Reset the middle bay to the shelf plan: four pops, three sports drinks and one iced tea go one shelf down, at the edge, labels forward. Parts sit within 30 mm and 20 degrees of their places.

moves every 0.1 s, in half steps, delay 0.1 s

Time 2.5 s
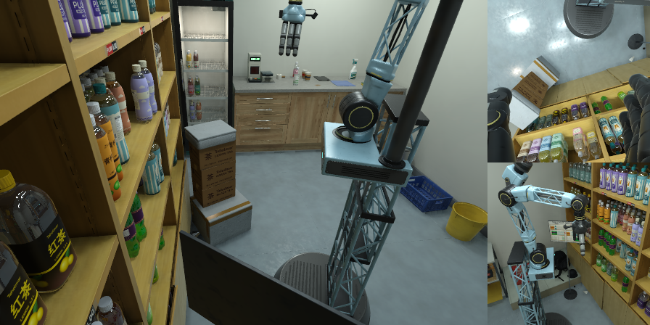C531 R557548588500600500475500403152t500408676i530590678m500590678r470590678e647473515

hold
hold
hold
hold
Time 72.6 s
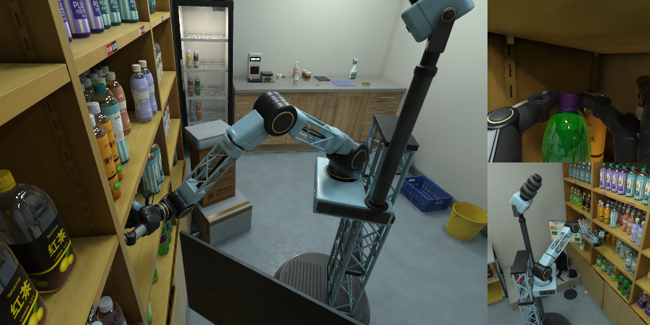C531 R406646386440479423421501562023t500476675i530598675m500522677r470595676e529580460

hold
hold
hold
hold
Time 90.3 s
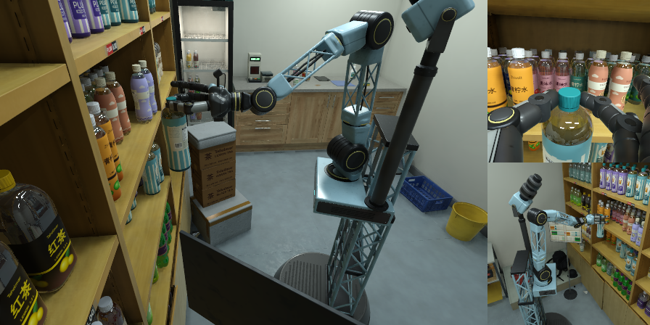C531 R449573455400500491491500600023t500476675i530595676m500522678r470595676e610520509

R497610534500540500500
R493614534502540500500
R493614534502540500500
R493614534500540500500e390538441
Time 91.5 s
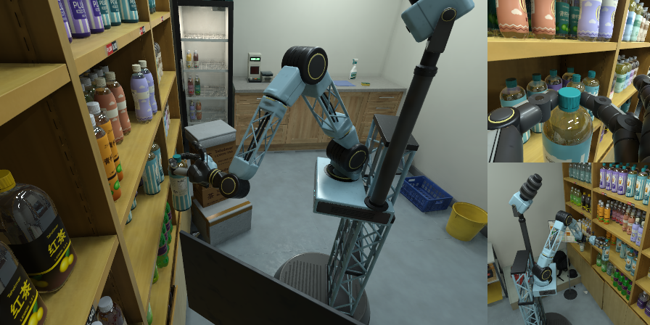C531 R440637475421500562562500579023t500476675i530595676m500522678r470595676e552545481

R414544503500512500500
R406532497500508500500
R406518493500504500500
R414508489
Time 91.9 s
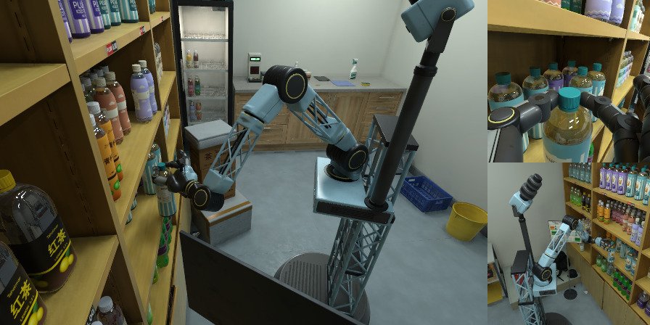C531 R423646475427500569569500573023t500476675i530595676m500522678r470595676e537560476

R428502492
R440502494
R456502495
R470504495
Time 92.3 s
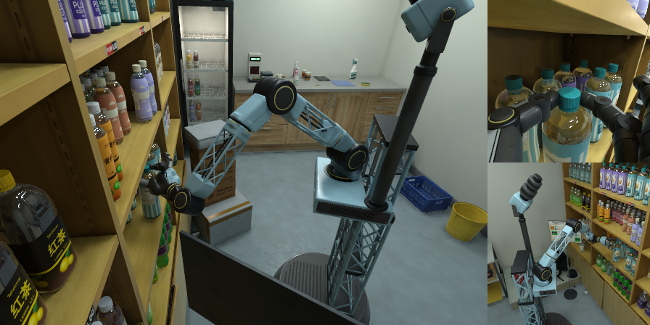C531 R408648474428500569569500572023t500476675i530595676m500522678r470595676e529569475

R486504498
R496508500
R500506500
R502506500
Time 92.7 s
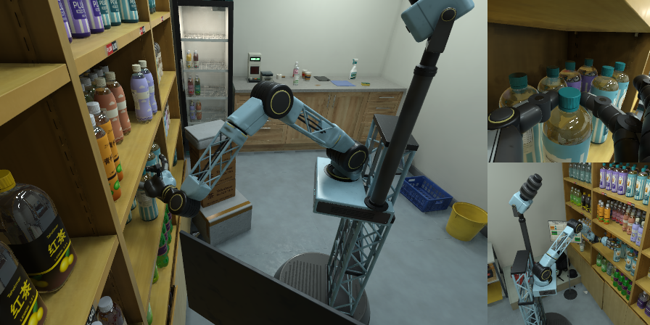C531 R405651473427500569569500573023t500476675i530595676m500522678r470595676e527572474

R502504500
R502506500
hold
hold
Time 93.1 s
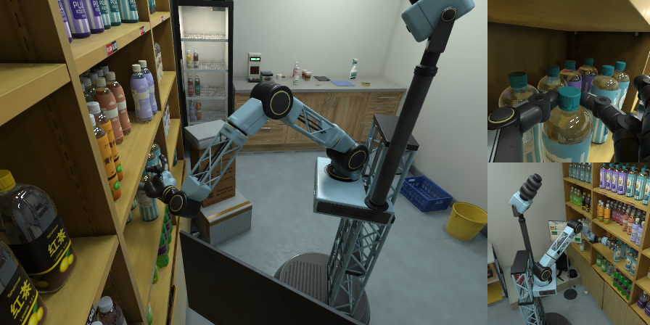C531 R405651473427499568568500573023t500476675i530595676m500522678r470595676e527573474

R502510500t500518493m500470487
Rt500506498m500489497
R502510500t500499500m500500501
Rm500501500
hold
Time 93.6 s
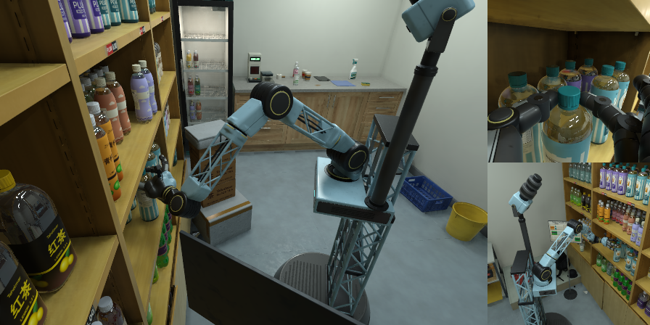C531 R405651474427499568568500573026t500474676i530595676m500523679r470595676e526573474

R500502500t500500499m500500499
Rt500498499m500502499
Rt500493500i500510495m500507500r500510495
Rt500489500i500519489m500511499r500519489
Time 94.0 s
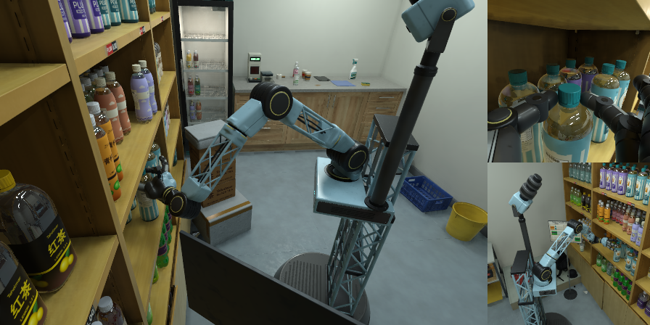C531 R405652473427500568568500573030t500473675i530595676m500526678r470595676e526574474

Rt500491501i500520488m500508500r500520488
Rt500495500i500518488r500518488
Ri500511492m500501500r500511492
R508500492t500496500i500507494m500503500r500507494
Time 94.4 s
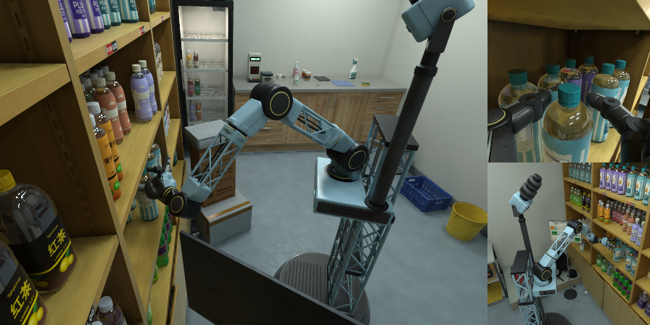C531 R405652473427500568568500573048t500464676i530619662m500535678r470619662e526574474

R521500483t500493500i500504496m500507500r500504496
R541500471t500492500m500508500
R557500468
R577496476500498500500t500496500
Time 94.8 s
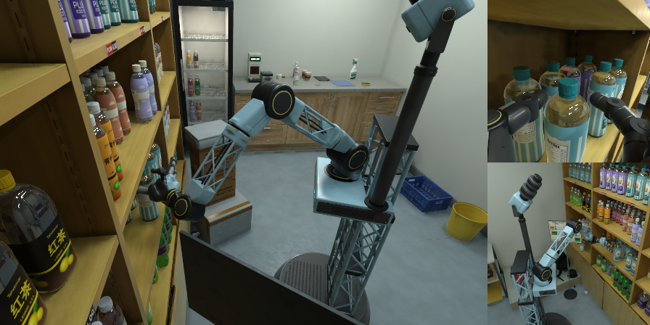C531 R411652469427500568568500573061t500457676i530624657m500541678r470624657e528572472

R596492493500496500500i500501500
R602474503500488500500
R592454501500478500500
R572438494500470500500
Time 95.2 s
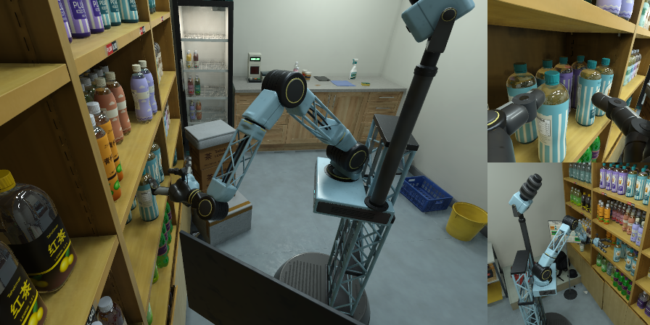C531 R429649467422500563563500578065t500455676i530625656m500543678r470624657e536563473

R554432490500466500500
R538430487500462500500
R528428485500462500500
R524428485500462500500
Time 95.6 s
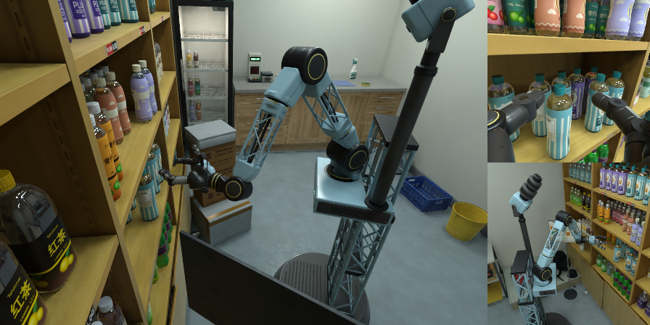C531 R439636464409499541541500591065t500455676i530625657m500543678r470624657e552545481

R519428483500460500500
R514428484500460500500
R514428484500460500500
R514428484500460500500
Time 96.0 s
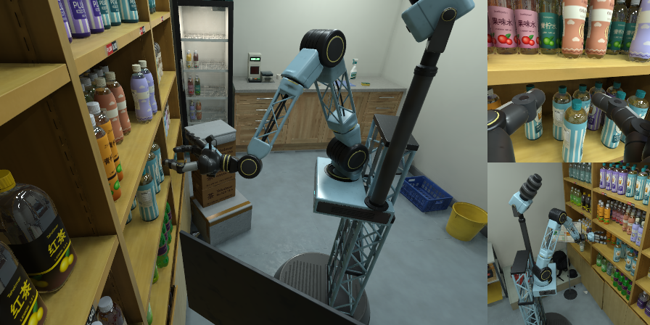C531 R442621460401499516516500599065t500455676i530625657m500543678r470624657e568533492

R515428482500458500500
R513428482500458500500
R511428482500458500500
R511428482500460498500
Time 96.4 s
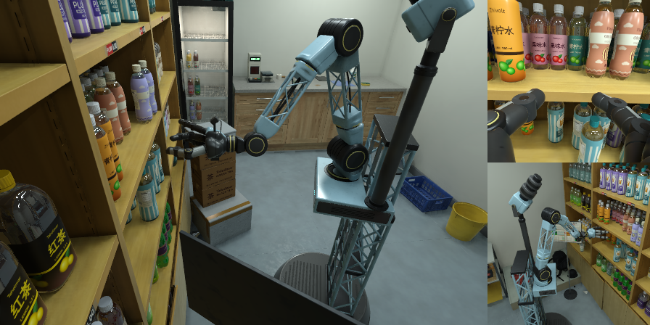C531 R445607455401499488488500599065t500455676i530625657m500543678r470624657e583526502

R510430484500460498500
R510432486500460500500
R508436486500462500500
R506438486500466500500
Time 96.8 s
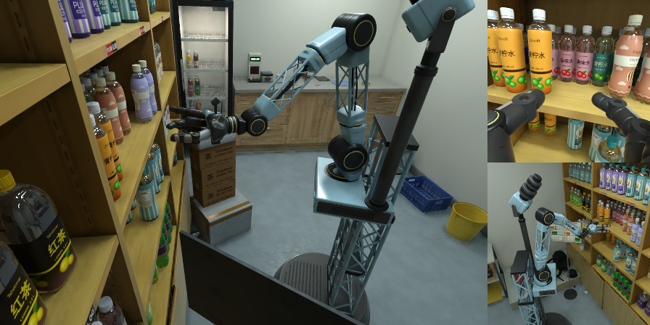C531 R448593451408500462462500592065t500455676i530625657m500543678r470624657e596522509

R504438484500466500500
R502438484500466500500
R494438486500464500500
R490436484500464502500
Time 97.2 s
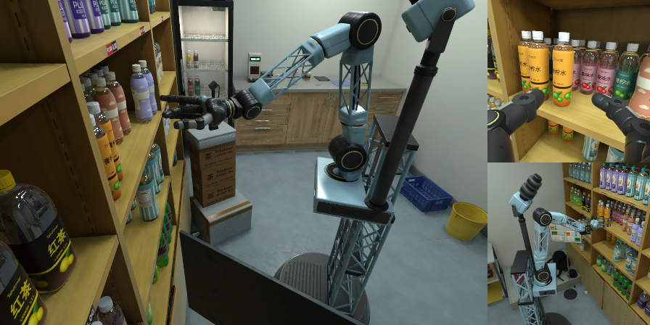C531 R449581447419500442442500581065t500455676i530625657m500543678r470624657e601521511

R479434481500462502500
R467432477500462500500
R445440476500464500500
R421452476500470500500
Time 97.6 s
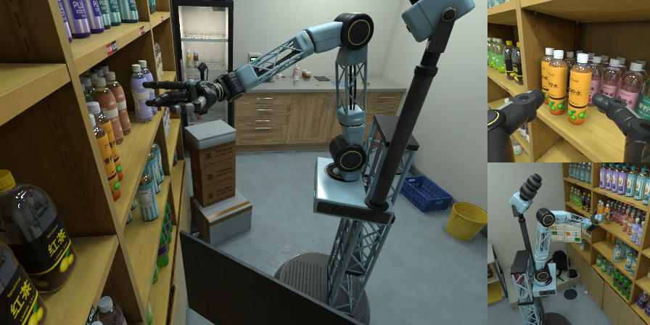C531 R445568442436500423423500564065t500455676i530625657m500543678r470624657e596522513

R401468479500480500500e390534501
R395484479
R413494477498498502500
R437498476
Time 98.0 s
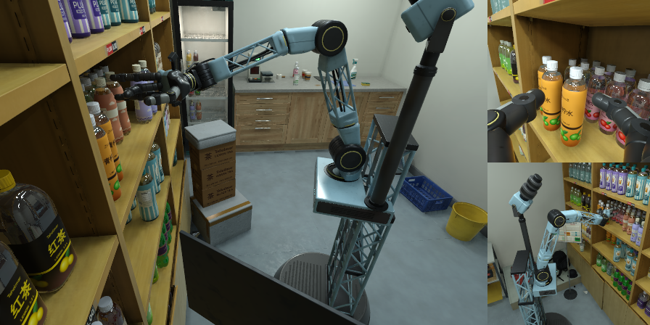C531 R426563438446501416416500554065t500455676i530625657m500543678r470624657e576528514

R465498483
R486498490
hold
hold
